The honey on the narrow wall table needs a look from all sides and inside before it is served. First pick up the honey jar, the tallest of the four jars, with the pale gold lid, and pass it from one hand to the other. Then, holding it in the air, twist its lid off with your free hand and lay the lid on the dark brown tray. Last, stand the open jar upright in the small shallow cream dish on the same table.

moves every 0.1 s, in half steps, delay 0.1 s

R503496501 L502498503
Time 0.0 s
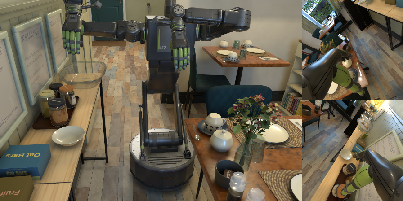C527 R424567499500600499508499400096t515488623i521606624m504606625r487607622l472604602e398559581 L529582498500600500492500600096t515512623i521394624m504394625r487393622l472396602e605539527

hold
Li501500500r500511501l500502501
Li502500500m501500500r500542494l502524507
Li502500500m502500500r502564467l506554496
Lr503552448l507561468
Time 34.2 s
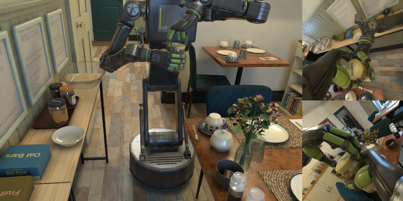C527 R536574501590512541542500409044t516511624i521571624m504568625r487573621l473589609e445604560 L530564499500600498582501557061t516490624i524414625m506415625r490457556l478458551e625530530

L500498504t500478497i499511499m500511498
Lt501500500i500500501m500501500
Lt500502500i500498500m500498500
Lt500504500i500496500m500496500
Lt500512499i500490500m500490500r500501502l500501501
Rt499532495i500480495r501496499 Lt499517499i500486500m500481499r501504503l501502505
R499494503 L501498502t499512500i500490500m500487500r500501505l500501504
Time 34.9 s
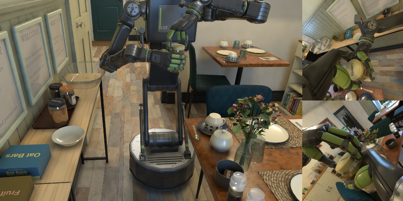C527 R536575501590512542542500409044t516511624i520571624m504568625r487573621l472589609e445604560 L530564499500600498582501557078t516499624i524405626m506406626r490458557l478459551e624530530

Lt499504500i500499499m500497499r500501504l501502504
Li500503500m500504500r500499505l501501504
Lr500501505l501501504
L502496503t500499500r500500504
L502492503500502500500
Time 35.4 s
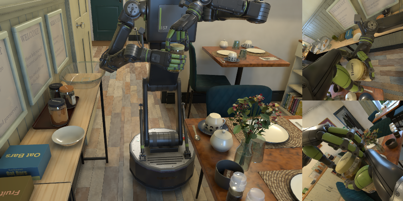C527 R536574501590512542542500409044t515511624i521570624m504567625r488573621l473589609e445604560 L530564499500600498582501557091t515506624i524401625m506400625r490460564l479461558e624530530

L501484502500506500500r500500501l500500501
L499474503503510501500
L499470503503512501500
L499470503502512499500
L500474504500510500500
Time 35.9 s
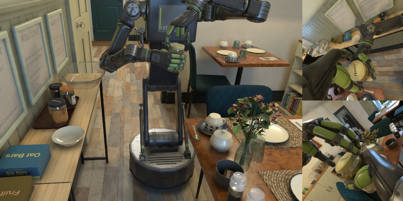C527 R536574501590512542542500409044t515511624i521570624m504567625r488573621l473589609e445604560 L530559499500600499586500550090t515506624i524401625m506400625r490460566l478461560e624528530

L502480503500506500500
L502488503
Rt499532495m501488495l501500500 L499494503500502500500
hold
hold
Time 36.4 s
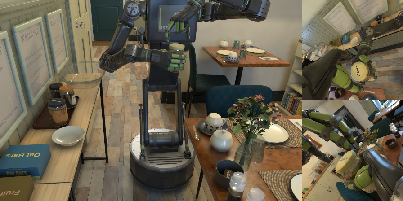C527 R536574501590512542542500409043t514511624i521570624m504568625r488573621l473589609e445604560 L530555499500600500589500546090t515506624i524401625m506400625r490460566l478461560e623527530

hold
L502502503
L501506502501500502500
Rt502531495i499481495r500496499 L500514500502500503500
L500520500501500506500
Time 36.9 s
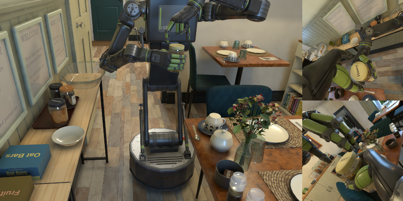C527 R536574501590512542542500409043t513511624i521570624m504568625r488573621l473590609e445604560 L530556499499600500589501546090t515506624i524401625m506400625r490460566l478461560e623528530

L499522503
L499520503501500502500t500495500i500505500m500505500
Rt503531496l500499500 L499514503501500502500t500490502i500504501l500500499
L499508503t500496500i500504500l501500500
Lt500489501i499504500m500505500r500500499l501500499
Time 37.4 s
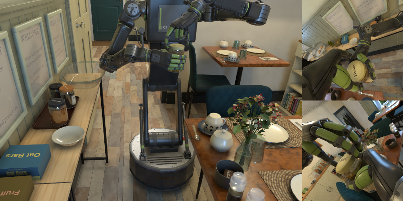C527 R536574501590512542542500409043t515512623i520570624m504568625r488573621l473590609e445604560 L530562499496600501589503546080t515500625i524405626m506405625r490460566l478461559e625532530

L502500503t500502499i500501499m500501500r500500501l500500501
Lt500493500i500502500m500506500r500500499l500500499
Lt500499499i500503500r500500501l500500501
Lt500497500i500505500m500505500
Lt500497500m500505500
